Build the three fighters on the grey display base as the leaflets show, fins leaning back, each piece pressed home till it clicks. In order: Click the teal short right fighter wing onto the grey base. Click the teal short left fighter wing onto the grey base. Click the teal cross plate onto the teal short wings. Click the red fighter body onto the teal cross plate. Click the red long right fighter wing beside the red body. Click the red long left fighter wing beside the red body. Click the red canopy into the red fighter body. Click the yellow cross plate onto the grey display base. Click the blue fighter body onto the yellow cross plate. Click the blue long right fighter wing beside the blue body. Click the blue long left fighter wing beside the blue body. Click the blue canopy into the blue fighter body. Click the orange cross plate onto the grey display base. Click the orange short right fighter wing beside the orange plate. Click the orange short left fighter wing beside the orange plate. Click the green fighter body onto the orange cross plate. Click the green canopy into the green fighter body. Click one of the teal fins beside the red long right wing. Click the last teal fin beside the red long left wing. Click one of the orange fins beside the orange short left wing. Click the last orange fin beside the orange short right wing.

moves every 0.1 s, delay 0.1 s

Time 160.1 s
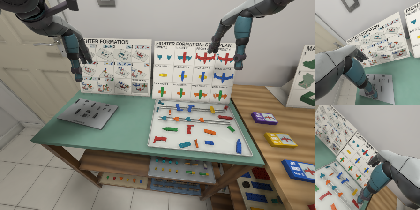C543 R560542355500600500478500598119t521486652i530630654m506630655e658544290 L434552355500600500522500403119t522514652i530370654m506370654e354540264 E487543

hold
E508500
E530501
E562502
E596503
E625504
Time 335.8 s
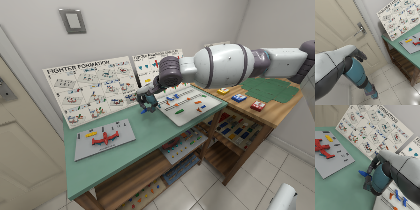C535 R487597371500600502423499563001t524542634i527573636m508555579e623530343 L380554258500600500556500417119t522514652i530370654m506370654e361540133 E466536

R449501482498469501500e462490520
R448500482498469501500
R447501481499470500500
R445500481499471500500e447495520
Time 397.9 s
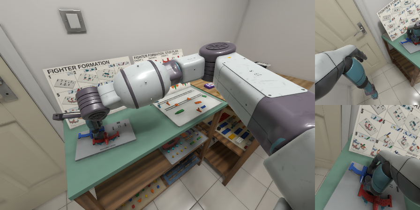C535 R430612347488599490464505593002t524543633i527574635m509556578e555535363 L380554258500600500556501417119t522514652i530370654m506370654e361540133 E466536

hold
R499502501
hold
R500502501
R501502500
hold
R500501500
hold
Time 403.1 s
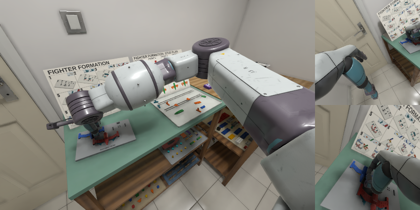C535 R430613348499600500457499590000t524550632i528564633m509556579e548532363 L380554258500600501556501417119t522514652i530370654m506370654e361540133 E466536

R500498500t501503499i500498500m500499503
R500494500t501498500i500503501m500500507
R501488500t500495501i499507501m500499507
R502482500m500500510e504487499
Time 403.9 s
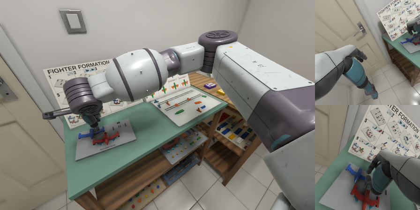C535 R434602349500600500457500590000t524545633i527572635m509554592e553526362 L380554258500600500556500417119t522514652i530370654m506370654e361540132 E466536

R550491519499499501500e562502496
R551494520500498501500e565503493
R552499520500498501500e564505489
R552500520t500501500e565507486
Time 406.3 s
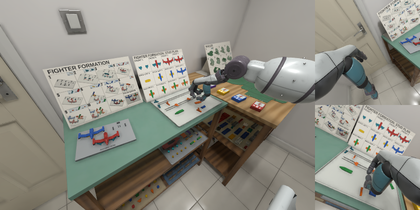C535 R561597398486599498444493582000t524546633i527571635m509554593e664551297 L380554258500600501556501417119t522514652i530370654m506370654e361540132 E466536

R537514515500499501500
R527519511
R515520506
R505515502
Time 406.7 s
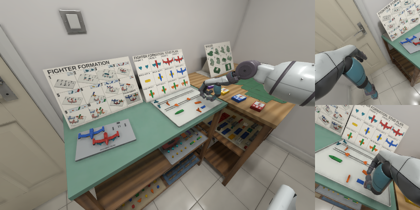C535 R577603404484599498442493581000t524546633i527571635m509554593e666553292 L380554258500600500556501417119t522514652i530370654m506370654e361540132 E466536

R501509500
R500503500
hold
R500500500
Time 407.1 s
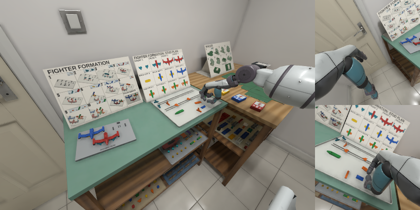C535 R579607405484599498442493581000t524546633i527571635m509554593e667553292 L380554258500600500556500417119t522514652i530370654m506370654e361540132 E466536

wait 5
R498503498
R497507495
R496511494
R497512495
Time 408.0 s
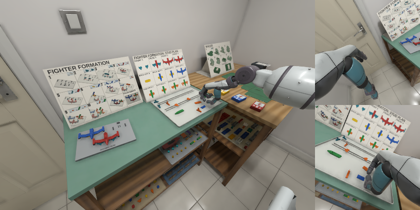C535 R578608404485599498442493581000t524546633i527571635m509554593e667553291 L380554258500600500556500417119t522514652i530370654m506370654e361540132 E466536

R497511497
R498509499
R499506500
R500504500
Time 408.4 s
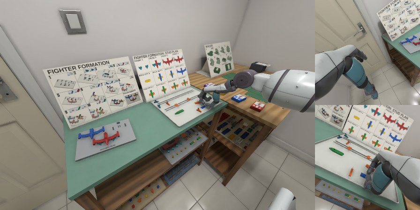C535 R577612402485599498442493581000t524546633i527571635m509554593e667552291 L380554258500600500556500417119t522514652i530370654m506370654e361540132 E466536

hold
hold
Rt500501500i500498500
Rt500504500i500495500
hold
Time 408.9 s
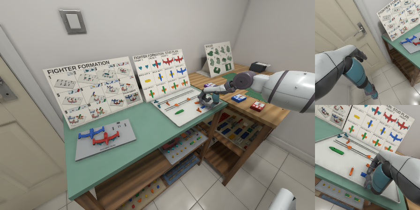C535 R577613402485599498442493581000t524546633i527571635m509554593e667552291 L380554258500600500556500417119t522514652i530370654m506370654e361540132 E466536

Rt500504500i500496500
Rt500500499i500499499
Rt501501499i501498499m500500497
Rm500499496
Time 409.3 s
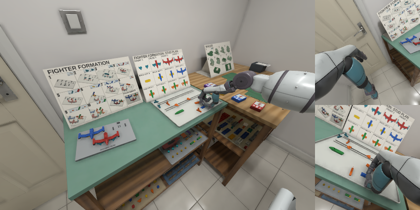C535 R577613402485599498442493581000t524549633i527567636m509554593e667552291 L380554258500600500556500417119t522514652i530370654m506370654e361540132 E466536

Ri500498499
Rt500502499i500498499m500500496
hold
Rt500499500i500501500m500500499
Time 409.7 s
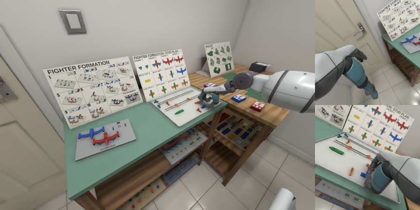C535 R577613402485599498442493581000t524549633i528566635m509554589e667552291 L380554258500600500556500417119t522514652i530370654m506370654e361540132 E466536

Rt500495500i499507500m500500503
Rt500491501i499510500m500501504
Ri499509500m500500503
Rm500500503
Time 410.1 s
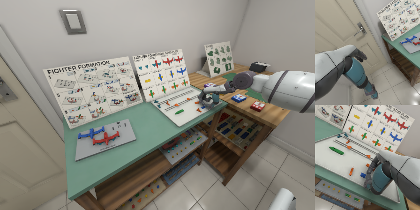C535 R577613402485599498442493581000t524545633i527571635m509554589e667552291 L380554258500600500556500417119t522514652i530370654m506370654e361540132 E466536

hold
Rm500500502
hold
R500498500
R500497500
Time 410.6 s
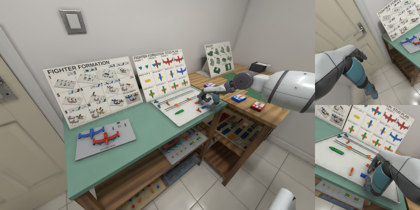C535 R577613402485599498442493581005t524540634i527576635m509554593e667552291 L380554258500600500556500417119t522514652i530370654m506370654e361540132 E466536

hold
hold
hold
R496503499493501502500e497501507
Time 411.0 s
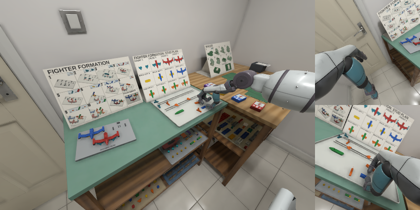C535 R577613402485599498442493581005t524540634i527576635m509554593e667552291 L380554258500600500556500417119t522514652i530370654m506370654e361540132 E466536

R494505498487501504500
R494506498489500503500
R497506499
R499504499
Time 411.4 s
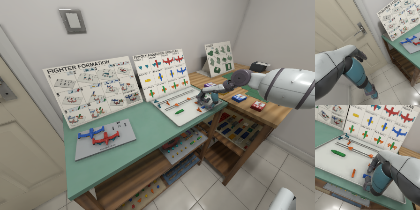C536 R575614401481597485443501582005t524540634i527576635m509554593e665551295 L380554258500600500556500417119t522514652i530370654m506370654e361540132 E466536

R500503499
hold
Rt500504500i500497500
Rt500505500i500495500
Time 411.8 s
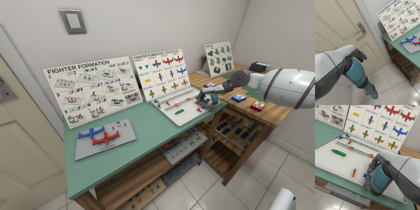C535 R575615401481597485443502582004t524541633i527576635m509554593e665551296 L380554258500600501556501417119t522514652i530370654m506370654e361540133 E466536

hold
Rt500504500i501495500
Rt500501499i500498499m500500499
Rt500503498i501496498m500500496
Ri501496497
R500502500t500505498i501495498m500500496
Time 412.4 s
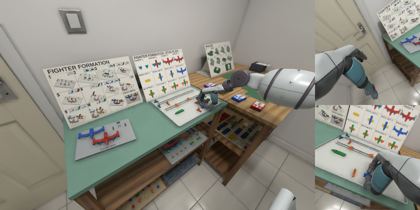C535 R574615401481597485443502582000t524543634i527573636m509554592e665551296 L380554258500600500556501417119t522514652i530370654m506370654e361540133 E466536

Rm500500496
Rm500500496
hold
R500499500m500500496
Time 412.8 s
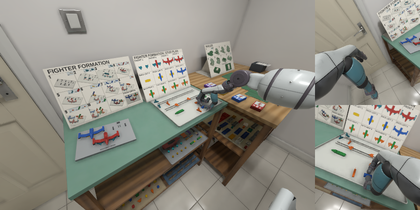C535 R574615401481597485443502582000t524543634i527573636m509554586e665551296 L380554258500600500556501417119t522514652i530370654m506370654e361540133 E466536

R500494500
R499486500t501504498i501496498m500500496
R497479499t500503498i500497498m500501498
R490475496500498500500m500501500
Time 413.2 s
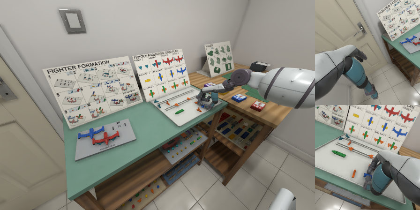C535 R574612401481597485443501582000t524543634i527573636m509554582e665551295 L380554258500600500556500417119t522514652i530370654m506370654e361540132 E466536

R481473494500496500500t500503499m500500502
R470475491500494500500m500500503e494500511
R461480488500493500500
R455485485500492500500
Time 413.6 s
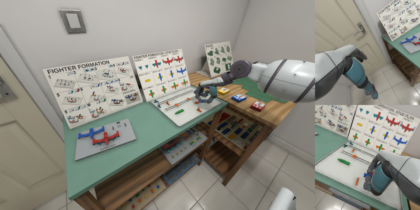C535 R567602398482597485439501579001t524543634i527573636m509555583e664551298 L380554258500600500556500417119t522514652i530370654m506370654e361540133 E466536

R452491483499490500500
R450494483499489500500
R450497484500488500500
R450499483500488500500
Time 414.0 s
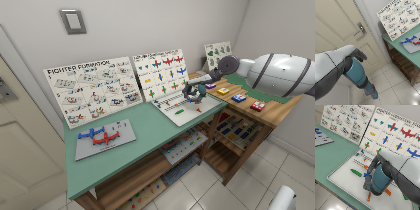C535 R547597392484597482429502570001t524543634i527573636m509555584e659547307 L380554258500600500556500417119t522514652i530370654m506370654e361540133 E466536

R450499483500487500500
R450500483500487500500
R449500484499486501500
R450501483499486501500e470487532 Le500501500
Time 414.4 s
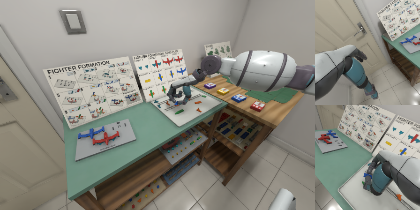C535 R527597385489597480417502556001t524543634i527573636m509555584e650543320 L380554258500600500556500417119t522514652i530370654m506370654e361540133 E466536

R450500484500486500500e468486533
R450499484500486500500e465487532
R450500483500485500500e462489532
R450500483500485501500e460489530
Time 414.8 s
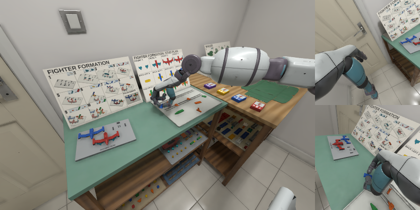C535 R506597378493597477407503538001t524543634i527573636m509555584e636537333 L380554258500600500556500417119t522514652i530370654m506370654e361541133 E466536

R449500483500485501500e458490529
R449500483500486500500e456490528
R450500483500486500500e453494525
R450500483500486500500e453495524
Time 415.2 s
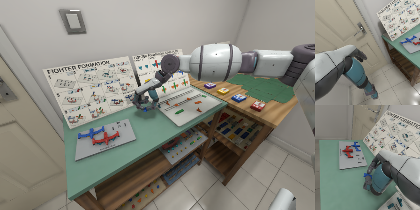C535 R485597370499597477401503517001t524543634i527573636m509555584e618532346 L380554258500600500556500417119t522514652i530370654m506370654e361541133 E466536

R450501483500486501500e451495522
R449500483500487501500
R450500483500488500500t501504498m500500501
R450500483500488500500m500499500e448499515
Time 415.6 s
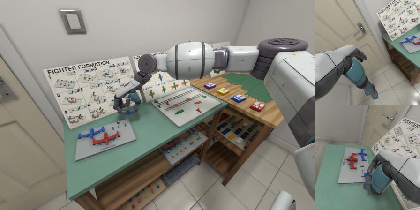C535 R464597363503597477400503497001t524543634i527573636m509555584e597531356 L380554258500600500556500417119t522514652i530370654m506370654e361541133 E466536

R450500483500489501500t501505498m500500499e445500513
R450500483500490501500t501504498e447500510
R451503483500490500500t501505498m500500498e446504508
R454504484501491500500i501496498m500500498e449503505
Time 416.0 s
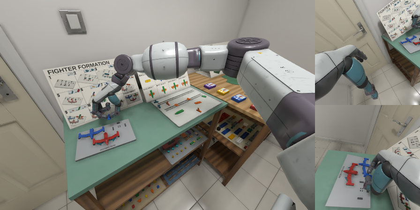C535 R443597356507597477402503480001t524543634i527573636m509555584e574531361 L380555258500600500556500417119t522514652i530370654m506370654e361541133 E466536

R460510486501493501500m500500497e456507503
R468513489500496501500m500501497e468507501
R479519492500497501500
R489520496
